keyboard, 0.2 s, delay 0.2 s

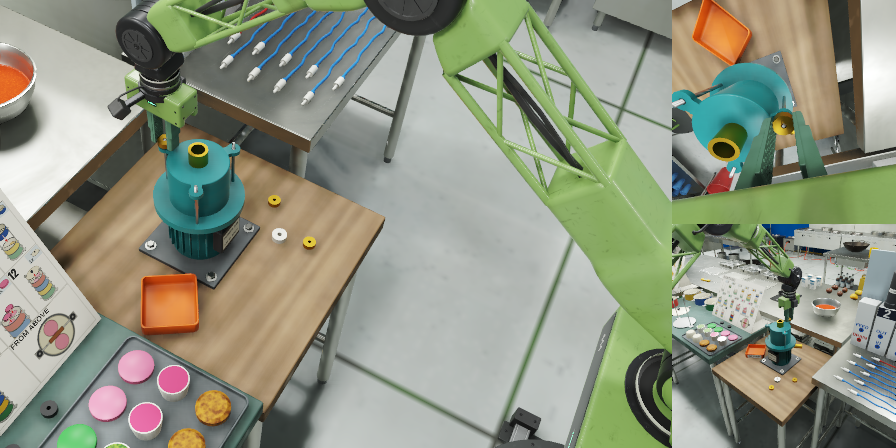R -178 958 902, 0 100 0, -86 0 51, 23. Base. Camera 1190, 10 78 62, 99 -12 0

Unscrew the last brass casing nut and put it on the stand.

> q18 x23
